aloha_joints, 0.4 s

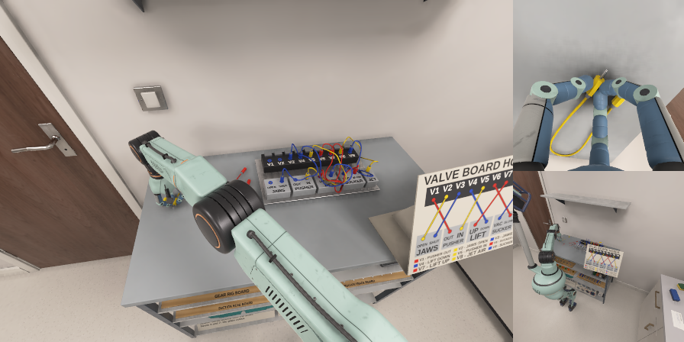R joints -39 69 29 -5 75 -41, 535 447 874, 1 0 -100, 16 99 1, 6, tips 0 -16 146, 6 7 143, -6 6 143. Torso joints 274. Base. Camera 51 201 1523, 67 -7 -73, -10 -99 0
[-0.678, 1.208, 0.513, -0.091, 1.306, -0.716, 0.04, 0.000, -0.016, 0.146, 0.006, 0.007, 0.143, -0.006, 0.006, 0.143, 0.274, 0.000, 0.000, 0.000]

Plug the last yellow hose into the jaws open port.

[-0.690, 1.140, 0.558, -0.092, 1.342, -0.653, 0.00, 0.000, -0.001, 0.139, -0.005, -0.004, 0.134, 0.006, -0.004, 0.134, 0.274, 0.000, 0.000, 0.000]
